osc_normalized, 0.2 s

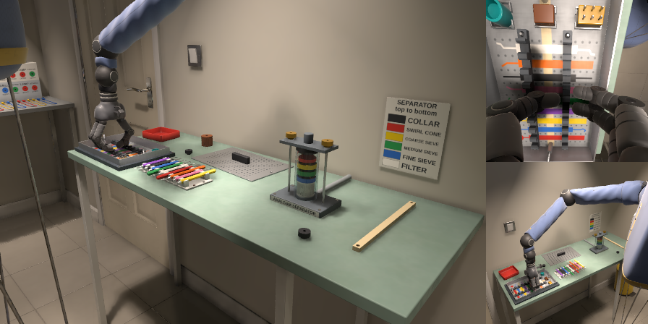R 763 -6 877, 0 3 -100, -78 62 2, 19, tips 0 -23 158, 15 19 160, -15 19 160. Base. Camera -481 -652 1267, 94 12 -32, 13 -99 0

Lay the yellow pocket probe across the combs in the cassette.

[-0.049, -0.065, 0.123, 0.015, 0.014, -0.084, 0.85, 0.000, 0.026, -0.006, 0.000, -0.030, -0.006, 0.000, -0.035, -0.005, 0.000, 0.000, 0.000]
